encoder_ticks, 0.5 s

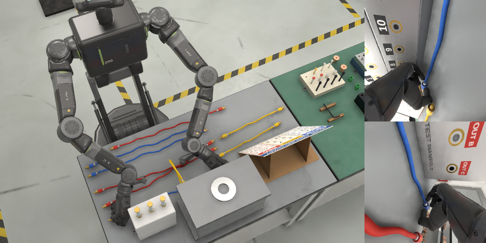R joints 73 16 -108 53 27 -69 52, 641 -265 1, 1 -71 -71, 100 1 0, 12, tips 17 28 106, 17 66 107, 6 44 75, -10 41 66, -21 39 59. L joints 67 22 -97 60 18 -75 49, 619 287 2, -2 71 -70, -100 -3 0, 12, tips 17 -28 106, 18 -66 107, 7 -43 75, -10 -40 66, -21 -39 59. Torso joints 341. Base. Camera 1213 -183 1745, -45 19 -87, 41 91 -1
2873,2229,822,2649,2358,1266,2640,12,17,28,106,17,66,107,6,44,75,-10,41,66,-21,39,59,2814,2297,950,2733,2258,1199,2611,12,17,-28,106,18,-66,107,7,-43,75,-10,-40,66,-21,-39,59,341,0,0,2048

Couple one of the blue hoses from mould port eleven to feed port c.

2872,2225,824,2643,2360,1264,2641,6,17,32,106,17,61,107,6,44,75,-10,41,66,-21,39,59,2813,2297,950,2732,2258,1201,2610,5,17,-33,107,18,-62,108,7,-43,75,-10,-40,66,-21,-39,58,340,0,0,2048
